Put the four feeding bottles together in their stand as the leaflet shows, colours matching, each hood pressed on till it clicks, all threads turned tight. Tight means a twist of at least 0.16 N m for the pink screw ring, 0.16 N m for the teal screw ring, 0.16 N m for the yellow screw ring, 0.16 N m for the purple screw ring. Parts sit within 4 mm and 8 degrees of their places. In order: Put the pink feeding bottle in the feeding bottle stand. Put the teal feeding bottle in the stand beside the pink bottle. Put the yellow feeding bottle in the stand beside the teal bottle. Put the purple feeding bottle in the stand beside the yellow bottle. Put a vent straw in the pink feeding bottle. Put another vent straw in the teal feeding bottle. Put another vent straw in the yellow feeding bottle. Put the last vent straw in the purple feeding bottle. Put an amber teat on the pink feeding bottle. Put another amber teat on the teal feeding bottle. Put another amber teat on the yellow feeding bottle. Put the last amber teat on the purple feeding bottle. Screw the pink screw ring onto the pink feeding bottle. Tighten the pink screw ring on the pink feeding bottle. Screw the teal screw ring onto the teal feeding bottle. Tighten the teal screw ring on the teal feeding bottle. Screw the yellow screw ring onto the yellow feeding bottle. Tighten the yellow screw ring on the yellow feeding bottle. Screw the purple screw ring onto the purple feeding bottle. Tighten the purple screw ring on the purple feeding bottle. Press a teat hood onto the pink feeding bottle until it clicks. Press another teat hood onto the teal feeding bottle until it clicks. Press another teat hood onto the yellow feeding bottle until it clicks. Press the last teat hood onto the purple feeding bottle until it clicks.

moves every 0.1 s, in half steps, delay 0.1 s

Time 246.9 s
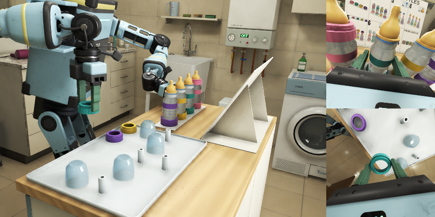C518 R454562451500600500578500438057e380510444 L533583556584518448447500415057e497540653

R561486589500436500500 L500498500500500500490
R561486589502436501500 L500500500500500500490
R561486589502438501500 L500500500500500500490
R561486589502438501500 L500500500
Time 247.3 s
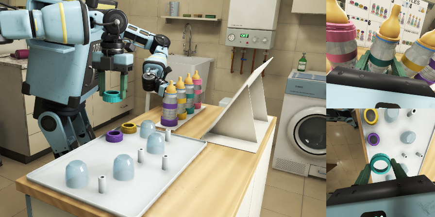C518 R468558470500600500598500482057e400511440 L533583556584517448447500415057e497540653

R561486589502436499500
R561486589502436499500e611502512
R560486588500438500500
R560484586500436500500
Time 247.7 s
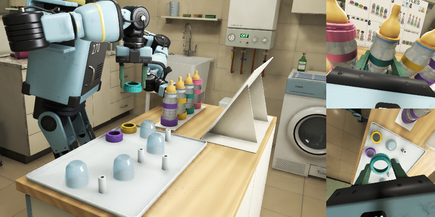C518 R481555489500600500596500529057e424512442 L533583556584517448447500415057e497539653

R560488586502436501500
R561486589502438499500
R560486588501438498500
R560486588501436498500e596492557
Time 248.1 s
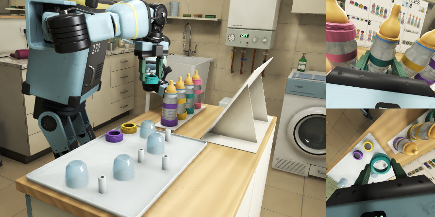C518 R494552508500600500571500570057e448513452 L533583556584517448447500415057e497539653

R560486588500436500500e590488564
R560484588500438500500
R560484586501438498500
R560490586502436499500
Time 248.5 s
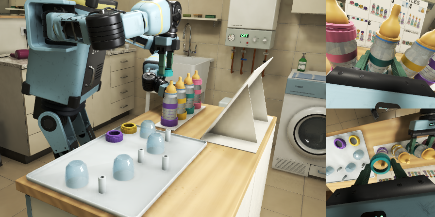C518 R507548527500600499530501595057e467511467 L533583556584517448447500415057e497539653

R562490587502436499500
R562492587501438498500
R560496586501436498500
R554506580500442500500e540492583
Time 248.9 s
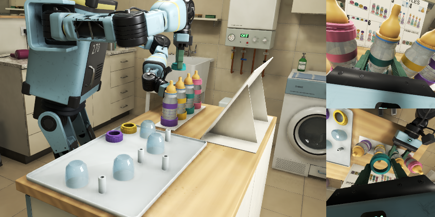C518 R520546546500600500483500598057e480510486 L533583556584517448447500415057e497539653

R547514568500450500500
R533520545501466498500
R517522520501484498500
R505514504
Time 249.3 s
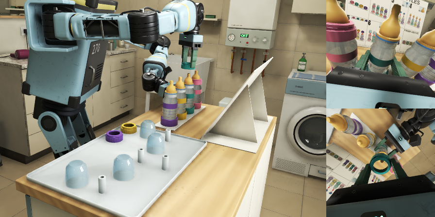C518 R529549559500600499452500588057e485510498 L533583557584517448447500415057e497539653

hold
hold
R500502500500500500500
hold
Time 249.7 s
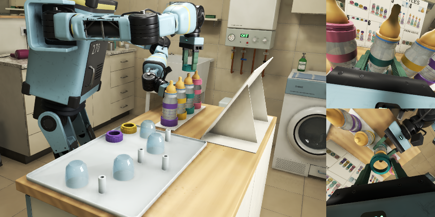C518 R529550559500600500452500588057e485510498 L533583556584517448447500415057e497539653

hold
hold
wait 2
R502518501501500498500
R502538501502500499500
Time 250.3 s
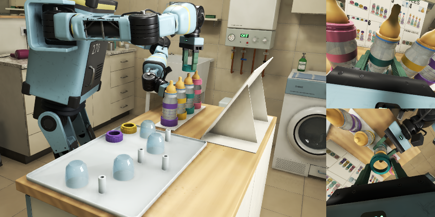C518 R530551559500600500452500588057e484511498 L533583556584517448447500415057e497539653

R501556498502500499500
R500562500
R500554500
R500540500
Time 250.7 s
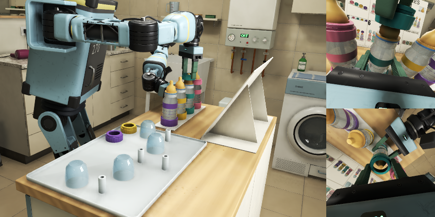C518 R530564559501600501452500588057e484518496 L533583556584518448447500415057e497540653

R500528500
R498530499
R500524500
hold
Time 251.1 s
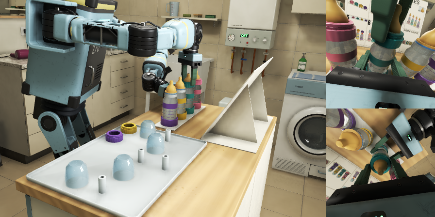C518 R530567559502600501452500588057e484520496 L533583556584518448447500415057e497539653

hold
R499502498
R499486498e501486498
R501464498e502474501
R500442500
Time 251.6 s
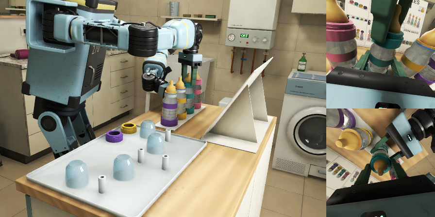C518 R530566559502600501452500588057e484518496 L533583556584517448447500415057e497539653

R499428502
R501422502
R500454500
R500476500
